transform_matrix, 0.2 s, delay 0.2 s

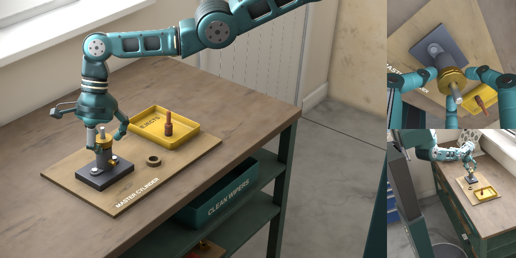R 567 268 120, 6 -28 -96, 19 -94 28, 49, tips 0 -33 152, 28 16 151, -28 16 152. Base. Camera -173 1356 979, 35 -77 -54, -90 -43 2
matrix: 0.980 0.189 0.062 0.567 0.198 -0.940 -0.278 0.268 0.006 0.285 -0.959 0.120; gripper: 0.049; thumb: 0.000 -0.033 0.152; index: 0.028 0.016 0.151; middle: -0.028 0.016 0.152
base: 0.000 0.000 0.000

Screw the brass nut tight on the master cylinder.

matrix: 0.401 0.877 0.265 0.568 0.916 -0.387 -0.108 0.267 0.007 0.286 -0.958 0.120; gripper: 0.054; thumb: 0.000 -0.035 0.153; index: 0.029 0.017 0.152; middle: -0.030 0.017 0.152
base: 0.000 0.000 -0.001
